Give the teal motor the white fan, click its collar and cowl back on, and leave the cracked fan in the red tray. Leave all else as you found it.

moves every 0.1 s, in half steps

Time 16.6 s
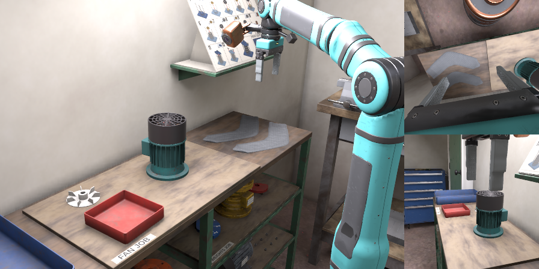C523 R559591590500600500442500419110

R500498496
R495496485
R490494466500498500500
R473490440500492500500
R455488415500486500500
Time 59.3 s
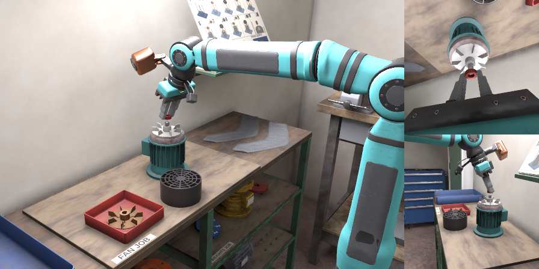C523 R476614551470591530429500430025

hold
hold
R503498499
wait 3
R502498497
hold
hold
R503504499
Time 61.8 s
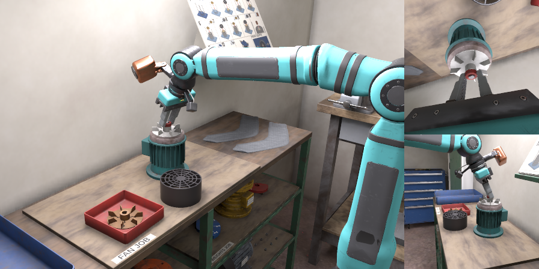C523 R476620551470590530429500430025

hold
hold
R504492498500500500515
hold
hold
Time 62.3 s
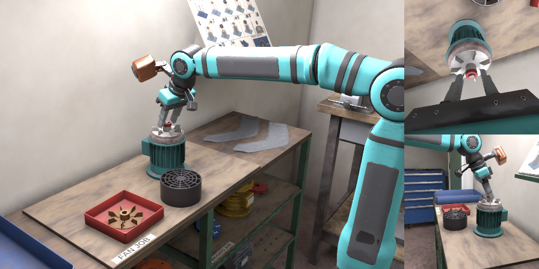C523 R477619550470590530429500430040

hold
hold
hold
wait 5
R501476498
R500454496500498500500
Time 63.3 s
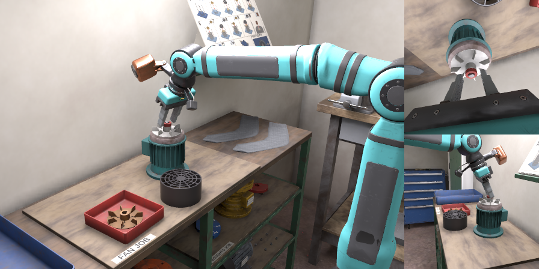C523 R477618551470591530429500430040

R501438479498490496500
R502438454495478492540
R502454418489460487540
R502476387485444482540
R503500369484432476540
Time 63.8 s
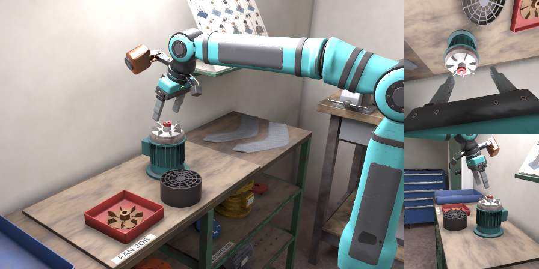C523 R477609538472594519446501416092

R504520368484426472528
R506540376486424468500
R509558384489424468500
R510580397492424467500
R509598410496426467500
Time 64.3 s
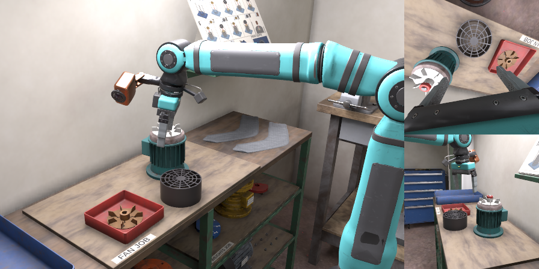C523 R478617516486599503489501401110

R509614431499436471500
R507620453499450478500
R506606474499468486500
R505582487
R503550495
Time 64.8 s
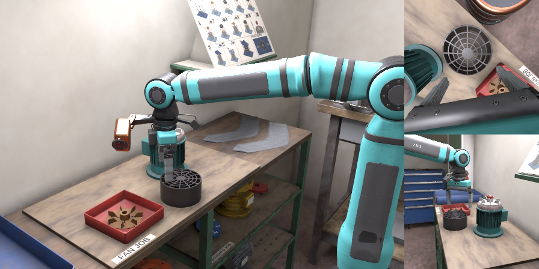C523 R479640507500600500523500403110

hold
hold
hold
hold
R502518501
R502538501
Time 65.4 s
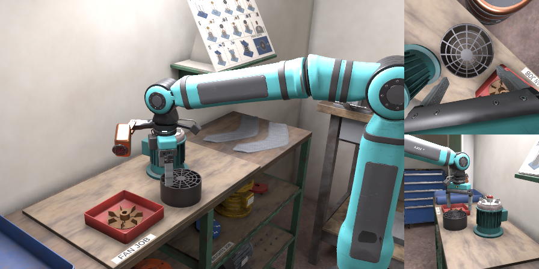C523 R479643507500600500523500403110

R503562499
R504572500
R507570500
R511560502
R517538503
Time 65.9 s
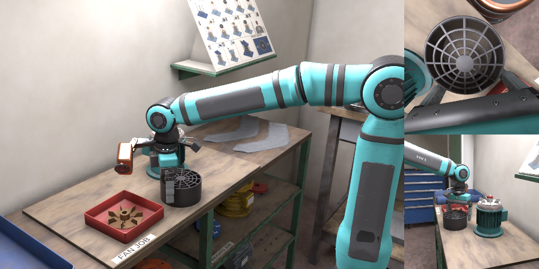C523 R480656507500600500523500403110

R520520505
R519506504
hold
hold
hold
R501498498500500500490
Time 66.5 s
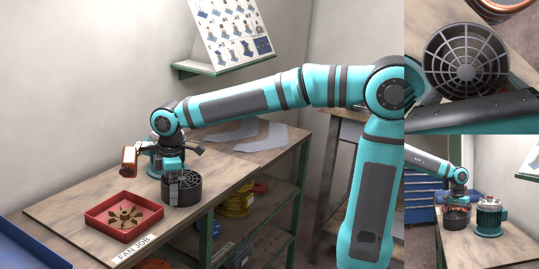C523 R482658508500600500523500403110

hold
hold
hold
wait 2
R503478499
R503452499
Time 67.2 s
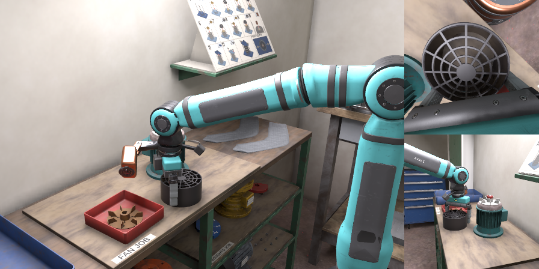C523 R482657508500600500523500403109

R504416500500496500500
R506388501500490500500
R510368506500486500500
R514360511500484500500
R518358520500482500500
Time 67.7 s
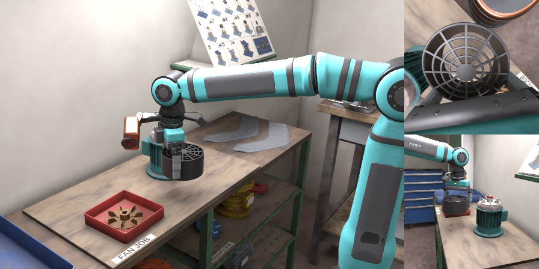C523 R484634509500600500530500405109

R517360534500480500500
R509368555500480500500
R500382574500480500500
R483402595501480498500
R468424609501480498500
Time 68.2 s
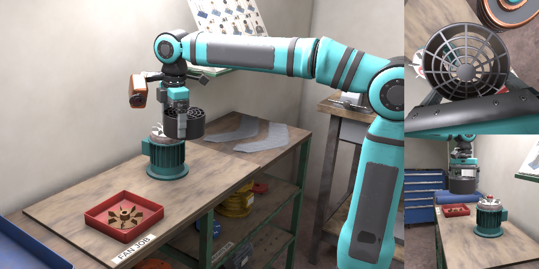C523 R484612519499600500542500409109

R452448620501482498500
R442470621501484498500
R439494610502488501500
R446516591502492501500
R462532559
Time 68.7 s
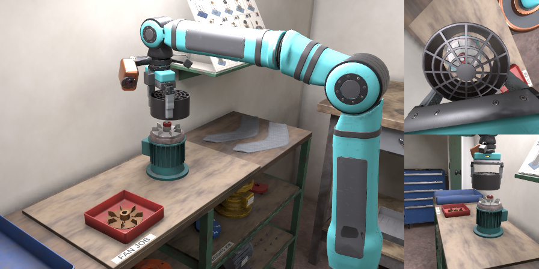C523 R472607543500600500552500414109

R482540531
R494532510
hold
hold
hold
hold
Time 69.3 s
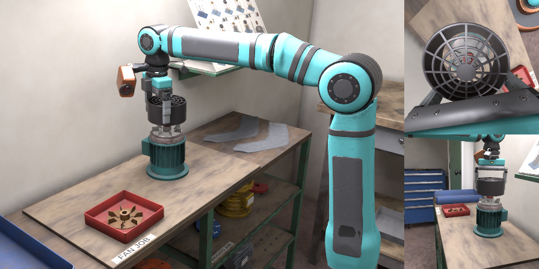C523 R470613546500600500552500415109

R501518498
R501540498
R501560498
R503564499
R503556499
